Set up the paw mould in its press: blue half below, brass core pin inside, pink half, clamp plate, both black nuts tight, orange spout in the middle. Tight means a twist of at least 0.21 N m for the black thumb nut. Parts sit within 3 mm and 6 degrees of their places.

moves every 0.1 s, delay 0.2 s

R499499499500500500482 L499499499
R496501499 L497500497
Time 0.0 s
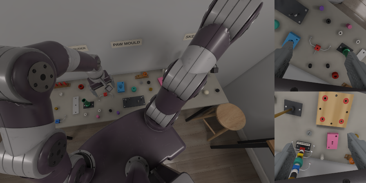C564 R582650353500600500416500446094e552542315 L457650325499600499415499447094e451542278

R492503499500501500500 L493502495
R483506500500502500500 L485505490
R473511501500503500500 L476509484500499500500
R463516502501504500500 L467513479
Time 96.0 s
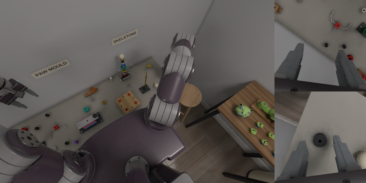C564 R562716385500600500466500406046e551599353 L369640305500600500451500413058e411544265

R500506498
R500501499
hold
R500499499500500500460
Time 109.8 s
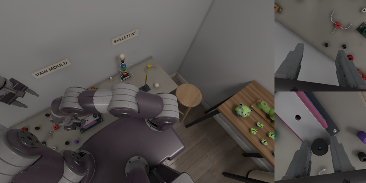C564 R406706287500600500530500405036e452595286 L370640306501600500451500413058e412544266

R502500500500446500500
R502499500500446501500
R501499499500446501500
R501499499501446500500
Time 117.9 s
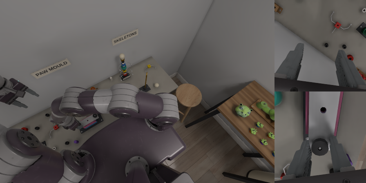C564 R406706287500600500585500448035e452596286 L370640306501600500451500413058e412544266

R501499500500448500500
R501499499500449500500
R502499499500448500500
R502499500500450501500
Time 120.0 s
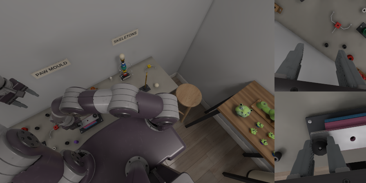C564 R406706287500600500593500538026e452596286 L370640306501600500451501413058e412544266

R501499500500551500500
R501499500500551500500
R501499500500552500500
R501499500500552500500
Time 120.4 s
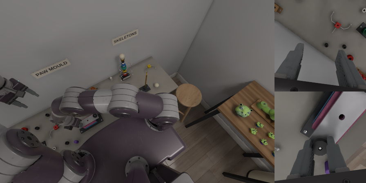C564 R406706287500600500592500461026e452596286 L370640306501600500451500413058e412544266

R501499500500551500500
R501499499500551500500
R501499499500552500500
R502499499500552500500
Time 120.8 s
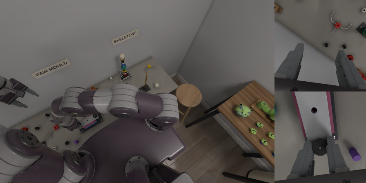C564 R406706287500600500538500407026e452596286 L370640306501600500451500413058e412544266

R502499499500552500500
R502499499500551500500
R502499499500551500500
R502499499500552500500
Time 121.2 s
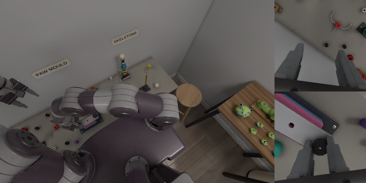C564 R406706287500600500461500408026e452596286 L370640306501600500451500413058e412544266

R501499499500552500500
R501499499500551500500
R501499499500551500500
R501499499500552500500
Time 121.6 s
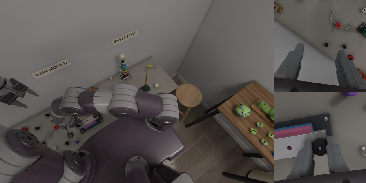C564 R406706287501600500407500462026e451596286 L370640306501600500451500413058e412544266

R501499499500552500500
R501499499500551500500
R501499499500551500500
R501499499500552500500
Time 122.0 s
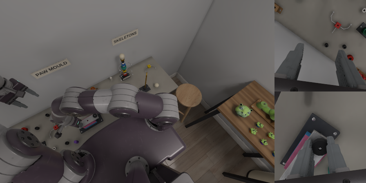C564 R406706287500600500408500539026e451596286 L370640306501600500451500413058e412544266

R501499499500550500500
R501499499500540500500
R501499499500529500500
R501499499500516500500
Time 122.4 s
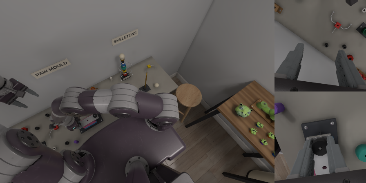C564 R406706287500600500459500591026e451596286 L370640306501600500451500413058e412544266

hold
hold
R501499499500500500510
R501499499500500500509
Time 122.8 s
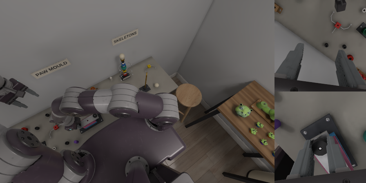C564 R406706287500600500479500598026e452596286 L370640306501600500451500413058e412544266

R501499500500498500500
R501499500500488500500
R502499500500477500500
R502499500500464500500
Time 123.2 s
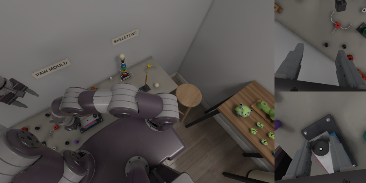C564 R406706287500600500476500597035e452596286 L370640306501600500451501413058e412544266

R501499500500454500500
R501499500500449500500
R502499499500449500500
R502499499500449500500
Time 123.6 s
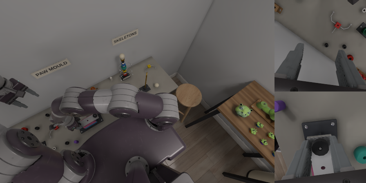C564 R406706287500600500426500567035e452596286 L370640306501600500451500413058e412544266

R501499500500448500500
R501499500500449500500
R501499500500449500500
R501499500500448500500
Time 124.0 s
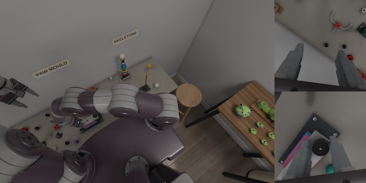C564 R406706287500600500400500495035e452596286 L370640306501600500451500413058e412544266

R501499500500448500500
R502499500500448500500
R502499500500449500500
R501499500500449500500
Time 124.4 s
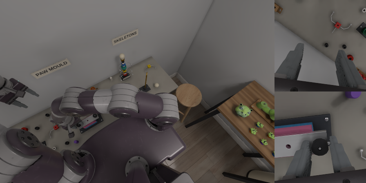C564 R406706287500600500433500425035e452596286 L370640306501600500451500413058e412544266

R501499500500449500500
R501499499500449500500
R501499499501448500500
R501499500501448500500
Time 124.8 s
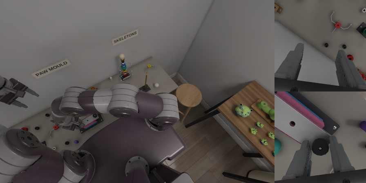C564 R406706287500600500505500400035e452596286 L370640306501600500451500413058e412544266

R502499500500449500500
R502500500500449500500
R501499500500449500500
R501499499500449500500
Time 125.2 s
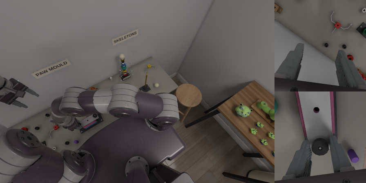C564 R406706287500600500574500433035e452596286 L370640306501600500451500413058e412544266

R501499499500449500500
R501499500500449500500
R501499500500448500500
R502499500500448501500
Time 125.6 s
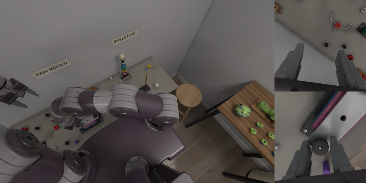C564 R406706287500600500600500505035e452596286 L370640306501600500451500413058e412544266

R502499500500450501500
R501499500500459500500
R501499499500471500500
R501499499500485500500
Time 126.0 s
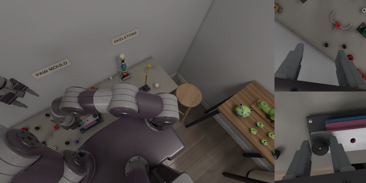C564 R406706287500600500569500572035e452596286 L370640306501600500451500413058e412544266

hold
hold
R501499500500500501465
hold
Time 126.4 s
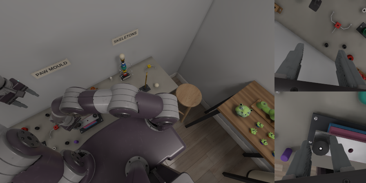C564 R406706287500600500554500584035e452596286 L370640306501600500451500413058e412544266

hold
R501499499500500500500
R501499499500502500500
R501499499500511500500
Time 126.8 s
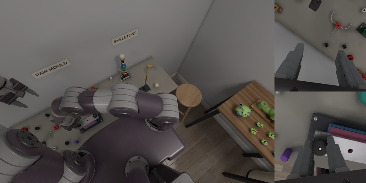C564 R406706287500600500554500584026e452596286 L370640306501600500451500413058e412544266

R501499499500523500500
R501499499500536500500
R501499499500546500500
R501499499500551500500
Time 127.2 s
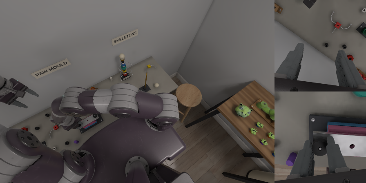C564 R406706287500600500578500563026e452596286 L370640306501600500451500413058e412544266

R501499499500552500500
R501499499500552500500
R501499499500553500500
R501499499500552500500
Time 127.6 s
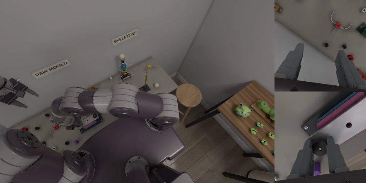C564 R406706287500600500600500490026e452596286 L370640306501600500451500413058e412544266

R501499499500552500500
R501499499500553500500
R501499499500552500500
R501499499500552500500
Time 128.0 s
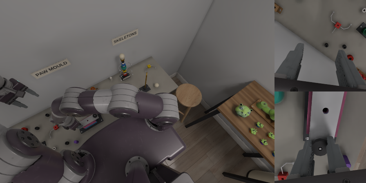C564 R406706287500600501564500423026e451596286 L370640306501600500451500413058e412544266

R501499499500552501500
R501499499500552501500
R501499499500552501500
R501499499500553501500
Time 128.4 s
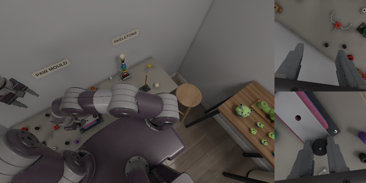C564 R406706287501600501491501400026e452596286 L370640306501600500451500413058e412544266

R501499499500552501500
R501499500500553501500
R501499500500552501500
R501499500500552501500
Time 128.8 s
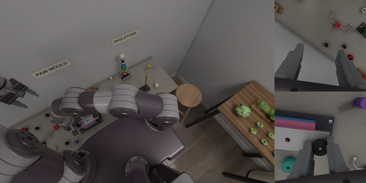C564 R406706287501600500423501437026e452596286 L370640306501600500451500413058e412544266

R501499499500552501500
R501499499500551501500
R501499499500552501500
R501499499500551501500
